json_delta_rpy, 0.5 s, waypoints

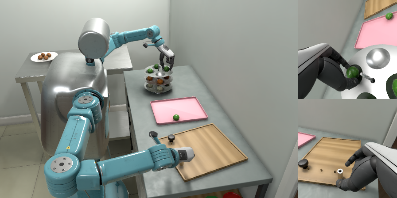R 429 -368 80, 1 62 -79, 100 0 0, 25, tips 15 19 124, 15 75 126, 6 43 74. L 532 289 143, 0 0 -100, -77 64 0, 17, tips 16 -24 124, 15 -66 126, 7 -45 64. Base. Camera 211 -1045 793, 13 83 -54, 99 -16 -2

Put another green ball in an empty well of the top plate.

{"right": {"position": {"x": 0.0, "y": -0.1, "z": -0.2}, "thumb": {"thumb_x": -0.1, "thumb_y": -0.2, "thumb_z": 0.0}, "index": {"index_x": -0.1, "index_y": -0.1, "index_z": 0.0}, "middle": {"middle_x": 0.0, "middle_y": 0.1, "middle_z": -0.2}}, "left": {"position": {"x": -0.6, "y": -10.3, "z": 25.7}, "rotation": {"roll": -0.2, "pitch": 0.1, "yaw": 0.5}, "grip": 0.26, "thumb": {"thumb_x": -0.2, "thumb_y": 6.4, "thumb_z": 0.2}, "index": {"index_x": -0.1, "index_y": -7.0, "index_z": 0.2}, "middle": {"middle_x": 0.0, "middle_y": 0.5, "middle_z": 1.5}}}
